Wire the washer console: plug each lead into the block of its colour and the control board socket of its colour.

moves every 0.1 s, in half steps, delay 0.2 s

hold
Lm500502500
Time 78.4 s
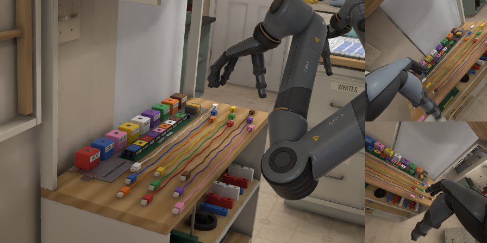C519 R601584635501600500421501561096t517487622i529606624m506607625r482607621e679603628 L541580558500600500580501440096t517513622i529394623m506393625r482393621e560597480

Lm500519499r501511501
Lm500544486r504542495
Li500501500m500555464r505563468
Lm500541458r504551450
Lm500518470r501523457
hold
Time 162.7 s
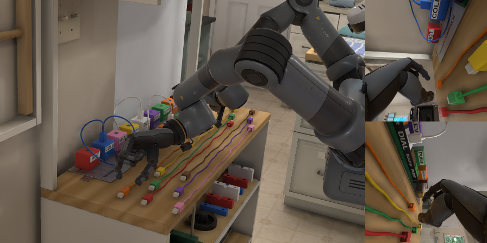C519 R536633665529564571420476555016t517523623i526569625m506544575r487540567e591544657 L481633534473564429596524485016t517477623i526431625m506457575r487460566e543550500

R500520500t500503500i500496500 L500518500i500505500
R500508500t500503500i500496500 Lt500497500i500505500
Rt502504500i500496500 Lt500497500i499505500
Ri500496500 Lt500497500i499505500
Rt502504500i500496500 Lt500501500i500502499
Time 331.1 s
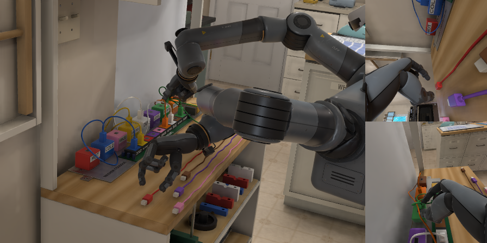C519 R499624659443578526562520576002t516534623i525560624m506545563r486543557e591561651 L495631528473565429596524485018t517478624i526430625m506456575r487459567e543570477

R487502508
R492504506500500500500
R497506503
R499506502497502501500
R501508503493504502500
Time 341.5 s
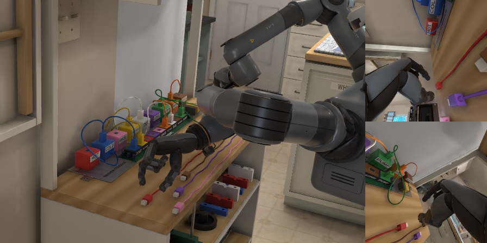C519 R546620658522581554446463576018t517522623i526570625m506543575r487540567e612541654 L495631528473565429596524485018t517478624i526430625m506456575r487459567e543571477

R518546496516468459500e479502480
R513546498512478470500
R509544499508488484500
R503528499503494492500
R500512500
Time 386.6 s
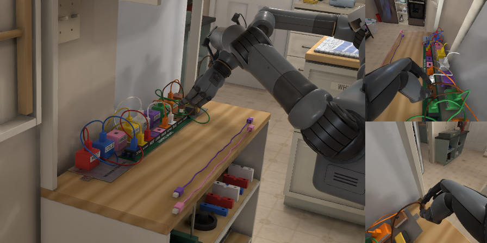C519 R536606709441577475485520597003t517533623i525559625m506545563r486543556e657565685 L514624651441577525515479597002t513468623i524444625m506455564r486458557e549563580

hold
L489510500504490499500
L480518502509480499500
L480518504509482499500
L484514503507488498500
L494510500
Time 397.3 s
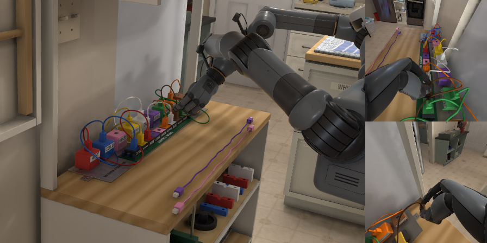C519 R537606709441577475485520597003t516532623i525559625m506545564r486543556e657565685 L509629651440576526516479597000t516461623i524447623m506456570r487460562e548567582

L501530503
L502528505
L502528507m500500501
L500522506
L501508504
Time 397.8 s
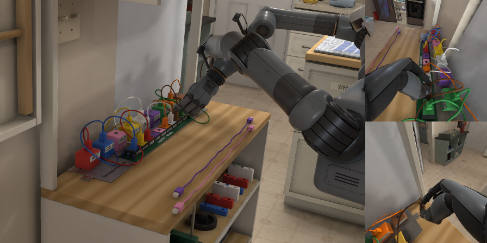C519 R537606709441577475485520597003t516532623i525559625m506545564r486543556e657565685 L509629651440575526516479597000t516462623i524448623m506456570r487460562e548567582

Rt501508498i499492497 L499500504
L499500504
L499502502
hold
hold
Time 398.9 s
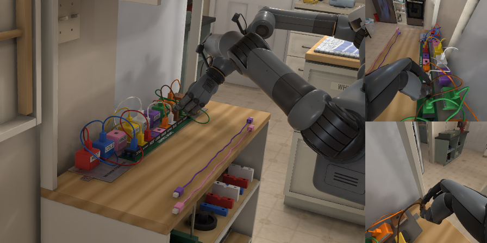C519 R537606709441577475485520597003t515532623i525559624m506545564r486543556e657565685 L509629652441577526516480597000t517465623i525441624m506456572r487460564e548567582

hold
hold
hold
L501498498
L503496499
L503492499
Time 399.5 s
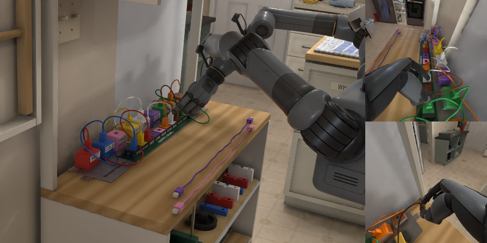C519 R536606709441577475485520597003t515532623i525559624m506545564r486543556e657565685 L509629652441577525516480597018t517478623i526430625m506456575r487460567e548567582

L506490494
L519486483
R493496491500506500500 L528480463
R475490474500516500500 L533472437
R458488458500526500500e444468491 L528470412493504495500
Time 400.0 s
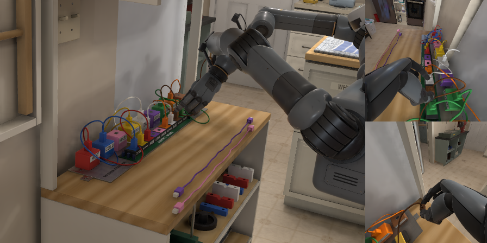C519 R536606709440577476487520597003t515532623i525559624m506545564r486543556e656565685 L513626648441577526516480597018t517478623i526430625m506456575r487460567e547561578

R449490452501538498500 L522470393478514490500
R448496454501548498500 L515472384465524486500
R453504460502552501500t503510497i499491496 L509476389460530482500e485452421
R457514466502554501500t503512497i499489496 L505482394456530480500e504448427
R461526472500554500500t504514496i499487495 L502486397454530480500e509456433
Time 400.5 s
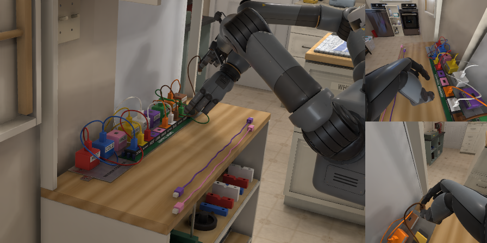C519 R525605699437577495518521596003t515532623i525559624m506545564r486543556e641558682 L519619624450584520529495596018t517478623i526430625m506456575r487460567e542549562

R466538475500550500500t504516495i499485494 L500488398453532482500e500470432
R469554481500540500500t504518494i499482493 L494492401455532482500e494480432
R477560488500526500500i499482492 L493496404456532480500e494486432
R487556493500512500500 L492500406456532480500e495490435
R496540499t505516494i499484493 L494502409455532482500e498494438
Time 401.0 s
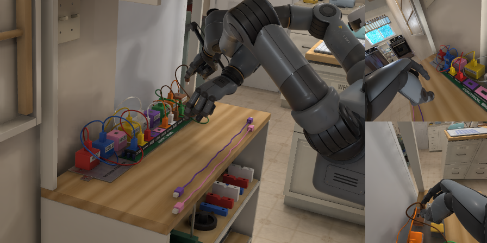C519 R515617693442578523558520579002t515533623i525558624m506545564r486543556e612557673 L519616593469595493560525576018t517478623i526430625m506456575r487460567e542538538

R501518498t504510497i499491496m500500499 L493504411455532482500e500496439
Rt504507498i500493498 L491508412455532482500
R500500500 L490510414457532483500
L489514416457532483500
Rt501507498 L488518419457532483500
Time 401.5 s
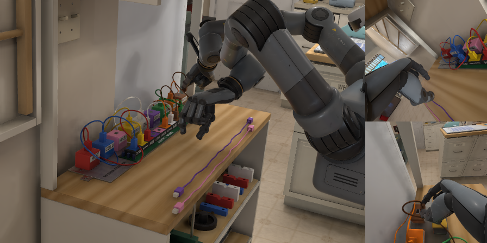C519 R514622693442578524559520578003t516533623i525559625m506545563r486543556e610558673 L517617570476591466582538544018t517478623i526430625m506456575r487460567e541537524

L488522424457532483500
L489526428457532483500
L490532433457530483500
L490536444461528484500
L492538457470524488500
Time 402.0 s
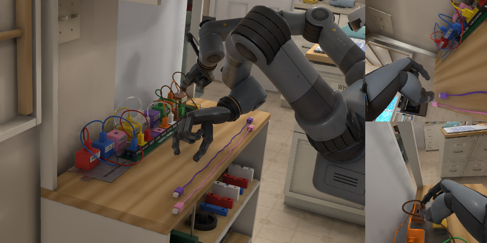C519 R514622693442578523559520578003t516533623i525559625m506545563r486543556e610559673 L514622548475576439594533502018t517478623i526430625m506456575r487460567e542540508

L495538473481514493500
L499530485491506497500
L500516494
hold
L500500500500500500500
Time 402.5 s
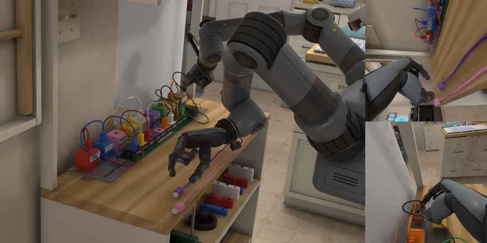C519 R514622693442578523559520578003t516533623i525559625m506545563r486543556e610559673 L512631539471564429596524482018t517478623i526430625m506456575r487460567e540543506

hold
R495500502500502500500
R482498509503506499500
R475500510505506498500
R478506507505506498500 L500500500
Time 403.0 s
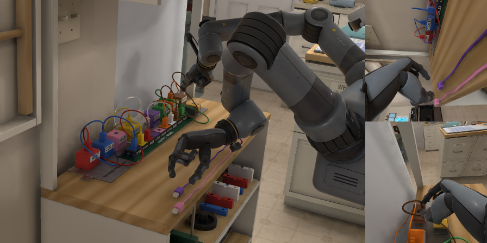C519 R514622693442578524560520578003t516533623i525559625m506545563r486543556e610559673 L512631539471564429596524482018t517478623i526430625m506456575r487460567e540543506

R487510506
R495510502
R499508502
R502506501
R502506501497502501500
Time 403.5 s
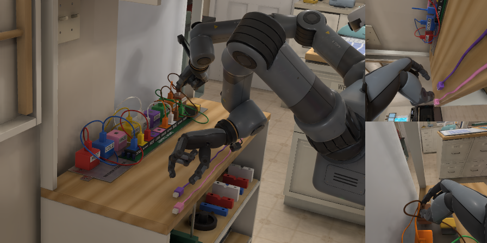C519 R510624695444578528563517576003t516533623i525559625m506545563r486543556e604561670 L512631539471564429596524482018t517478623i526430625m506456575r487460567e540543506

R501508503495504502500
R499510502495504502500t502509498i499490497m500500501
R498510499500504500500t502511497i499488495
R496510499t502513496i499486494
R497510501496502501500t502516495i499484493
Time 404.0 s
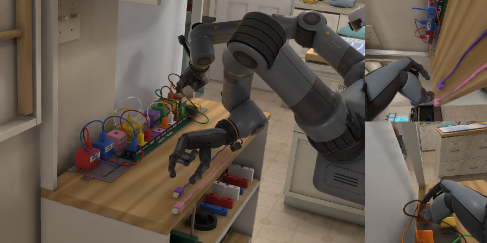C519 R510625695444578529565520574003t516533623i525559625m506545563r486543556e604562670 L512631539471564429596524482018t517478623i526430625m506456575r487460567e540543506

R499510504491502501500t503518494i499483493
R499508502496500499500t503519494i498481492
R500506500503498497500
hold
hold
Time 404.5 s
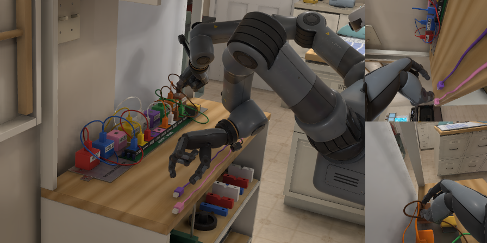C519 R510625695444578527565522573002t515533623i524558624m506545564r486543556e604562671 L512631539471564429596524482018t517478623i526430625m506456575r487460567e540543506

hold
R500506500497504501500
R500506500495508502500
R497508501
R497510503
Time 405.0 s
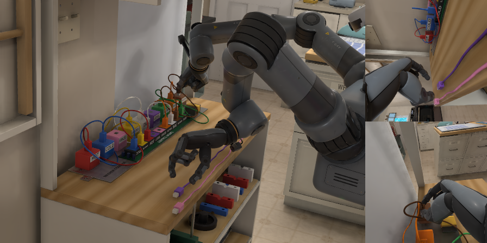C519 R510625695444578528566522572002t514533623i524558624m506545564r486543556e604562670 L512631539471564429596524482018t517478623i526430625m506456575r487460567e540543506

R498510506493500502500
R502512507490500503500
R503514503
R503514499501500498500
R499512496506500496500
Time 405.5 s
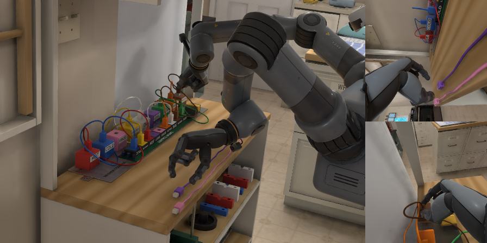C519 R510626696442577526567527569002t514533623i524557624m506545564r486543556e604563671 L512631539471564429596524482018t517478623i526430625m506456575r487460567e540543506

R498510495509500493500
R495510496508500494500
R494508500
R497504501
R501502503496500499500
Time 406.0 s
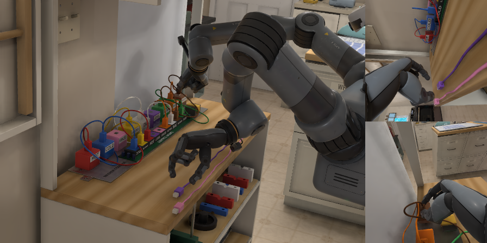C519 R510626695444577530567521571002t514533623i524557624m506545564r486543556e603563670 L512631539471564429596524482018t517478623i526430625m506456575r487460567e540543506

R501500503496500501500
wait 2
Rt505518494i499484493r500500501
R500500500t504509498i499493497m500499505r500499504
R500498500501496498500t503499500i500503500m500500506r500498508
R500496500501492498500t503496501i501506501m500498508r500500507
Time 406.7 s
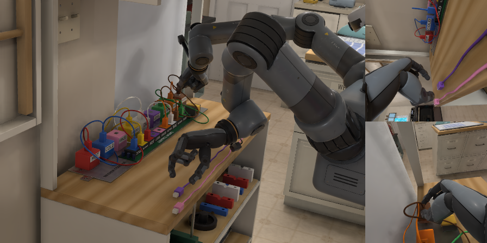C519 R510626695444578529567523570002t514533623i524558624m506545564r486543557e603563670 L512631539471564429596524482018t517478623i526430625m506456575r487460567e540543506

R500490500502490501500t503495501i501506501m500499507r500500506
R500486500502488501500r500499503
R500484500501488498500t500498500i500501500
R500484500501490498500r500499501
R500488500t499500500
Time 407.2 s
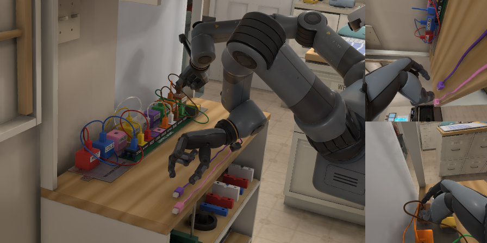C519 R510624695442578525561521576009t517529624i525565625m506543574r487541566e606561672 L512631539471564429596524482018t517478623i526430625m506456575r487460567e540543506

R500496500
hold
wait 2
R502500501t500503500i499496500
Rt500505500i499494500
R502498501t500505500i499494500
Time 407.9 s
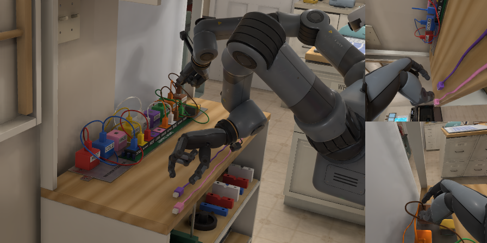C519 R510622695442578523559521578009t517529624i525564625m506543575r487540567e607561672 L512631539471564429596524482018t517478623i526430625m506456575r487460567e540543506

Rt500505500i499494500
Rt500501499i500498499
Rt501508498i499491497m500500499r500500499
Rt500502500i500499500m500501500r500501500
Rt501504499i500495499r500500499
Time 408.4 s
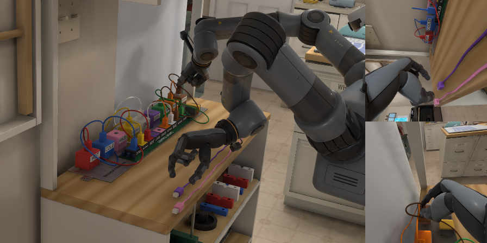C519 R510622695442578523559521578000t517535623i524556625m506543574r487540567e607560672 L512631539471564429596524482018t517478623i526430625m506456575r487460567e540543506

Rt500504499i499495499m500500499r500500498
Rm500500497r500500497
Rt500504499r500500497
R500504500i500497499m500500497r500500497
R499506502t500503500m500500497
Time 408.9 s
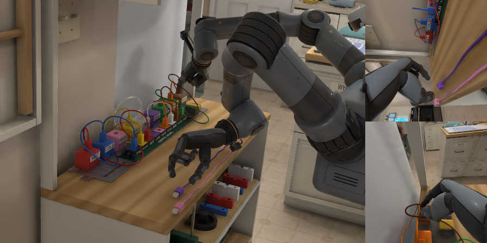C519 R510622695442578523559521578000t517537623i524553624m506544573r487540565e607560672 L512631539471564429596524482018t517478623i526430625m506456575r487460567e540543506

R499506502r500501498
R499508502
R499512502
R497518501r500500501
R496522501t501502499i500498499m500500501
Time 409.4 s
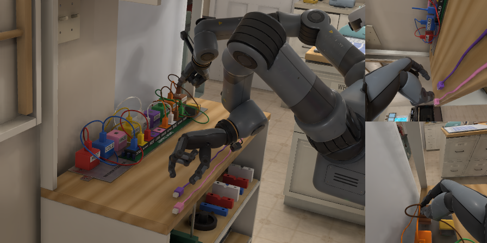C519 R510622695441578523559521578000t517537624i524552624m506544569r487541561e607561672 L512631539471564429596524482018t517478623i526430625m506456575r487460567e540543506

R496524501t500502499i500499500r500499502
R497528503m500500502
R498532506
R499534504m500500502r500500501
R501536503
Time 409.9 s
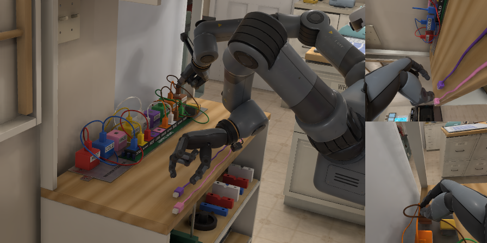C519 R510623695441577524559521578000t517536624i524551624m506544570r487540563e606561672 L513631539471564429595524482018t517478623i526430625m506456575r487460567e540543506

R500534500r500500501
R498528499t500502500m500500501r500500501
R494528498
R492524497i500501500
R494514498
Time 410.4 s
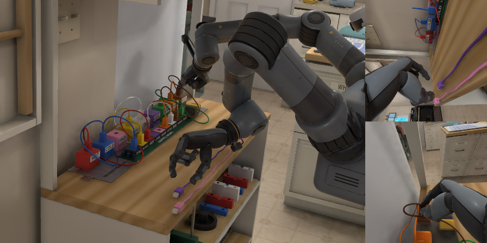C519 R510624696441577524559521578000t517536624i524551624m506544572r487540564e607562673 L513631539471564429595524482018t517478623i526430625m506456575r487460567e540543506

R496502501
R495500502
hold
hold
hold
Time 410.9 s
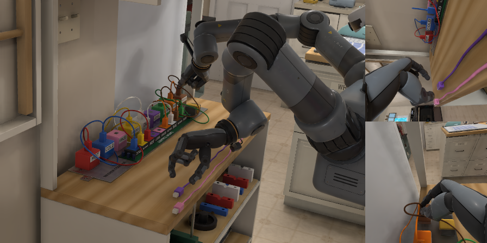C519 R510624695442578523559521578000t517537624i524553625m506544573r487541564e607562672 L512631539471564429596524482018t517478623i526430625m506456575r487460567e540543506

Rr500500501
Rt500497500i500503500m500500501
Rt500490500i501511501m500500502r500500502
Rt500486500i501515500
Rt500487500i501513500
Rt500493500
hold
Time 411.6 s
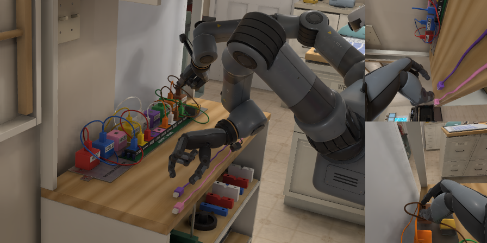C519 R509624695442578523559521578011t517527624i525565625m506544574r487540566e606562672 L512631539471564429596524482018t517478623i526430625m506456575r487460567e540543506

hold
hold
R503498499
hold
R503494499
R503490499
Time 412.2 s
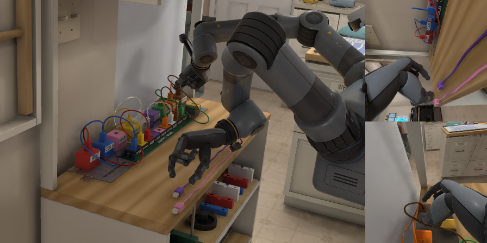C519 R510624695442578523559521578018t517523623i526570625m506544575r487540566e607562672 L512631539471564429596524482018t517478623i526430625m506456575r487460567e540543506

R515480493
R534470488
R558460480501498498500e552464508
R577456474503494492500
R577460474509482475500
